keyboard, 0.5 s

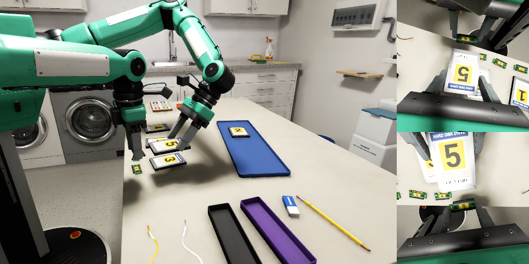R -163 266 536, 0 100 -1, 46 -1 -89, 54. L -61 263 586, -56 79 -26, -41 1 91, 69. Camera 1163, 0 38 93, 100 0 0

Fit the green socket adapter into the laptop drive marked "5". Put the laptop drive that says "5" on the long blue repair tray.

R> d2 f1 w1 x10 L> a2 s4 q2 x10
